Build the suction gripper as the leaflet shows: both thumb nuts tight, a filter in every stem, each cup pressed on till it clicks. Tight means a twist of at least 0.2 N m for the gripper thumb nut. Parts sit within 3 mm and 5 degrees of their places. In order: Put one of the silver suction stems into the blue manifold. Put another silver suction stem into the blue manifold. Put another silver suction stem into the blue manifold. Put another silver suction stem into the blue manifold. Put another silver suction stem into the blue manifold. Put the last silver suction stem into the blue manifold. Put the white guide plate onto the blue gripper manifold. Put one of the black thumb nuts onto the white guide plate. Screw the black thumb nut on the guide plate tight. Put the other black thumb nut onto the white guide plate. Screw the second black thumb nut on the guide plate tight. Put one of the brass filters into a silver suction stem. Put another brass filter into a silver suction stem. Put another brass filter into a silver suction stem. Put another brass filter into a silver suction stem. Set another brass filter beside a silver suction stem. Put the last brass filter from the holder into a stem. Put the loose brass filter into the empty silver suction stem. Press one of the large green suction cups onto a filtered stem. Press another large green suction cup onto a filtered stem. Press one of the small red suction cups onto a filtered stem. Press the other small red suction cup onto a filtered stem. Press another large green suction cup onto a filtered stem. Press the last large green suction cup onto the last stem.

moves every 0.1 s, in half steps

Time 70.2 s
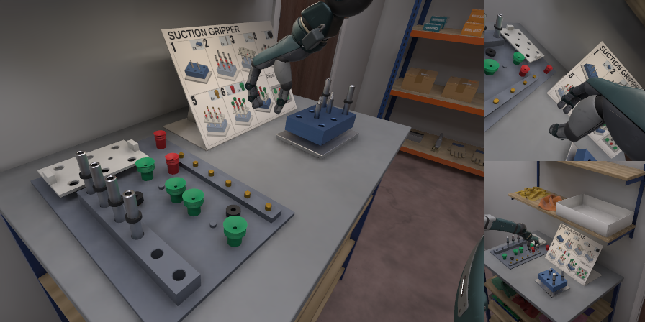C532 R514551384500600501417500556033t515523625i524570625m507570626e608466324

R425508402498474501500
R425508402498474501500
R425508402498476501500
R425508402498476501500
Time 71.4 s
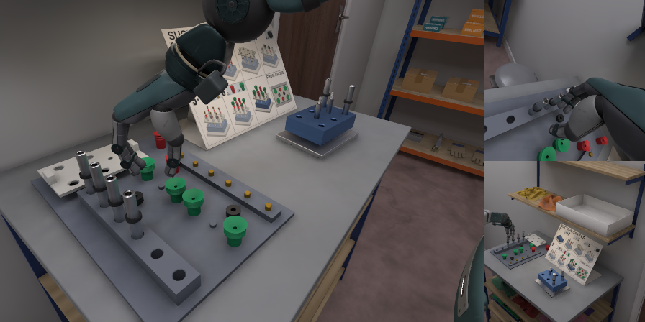C532 R473555331500600500401500513033t515523625i524570625m507570626e584473320

R460506447498490501500
R473506462498494501500
R485506475
hold
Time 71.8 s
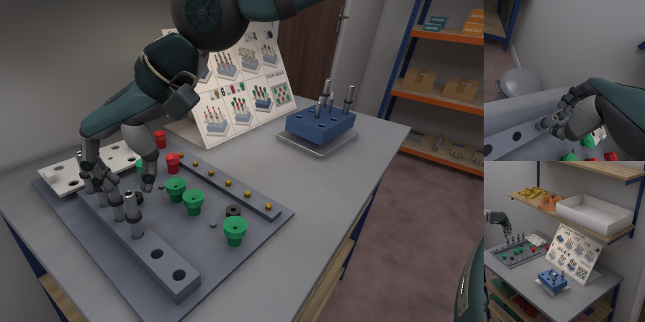C532 R466557323500600500400500508033t515523625i524570625m507570626e579476318

hold
hold
R500510500t500507500i500495500m500494500
R500522500
R500534500t500507500i500495500m500494500
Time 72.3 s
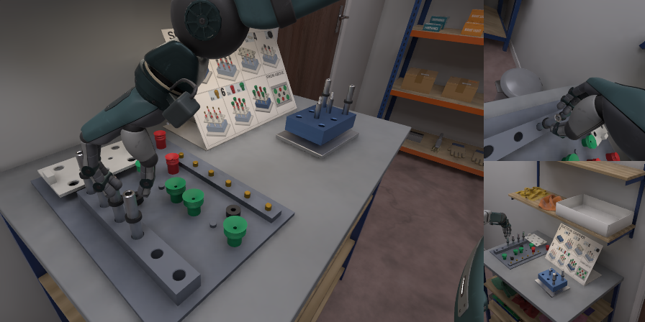C532 R466559323500600500400500508024t515527625i524567625m507566626e578476318

R500538500t500506500i500495500m500494500
R500532500t500506500i500495500m500494500
R502524501t500506500i500495500m500494500
Rt500506500i500494500m500494500
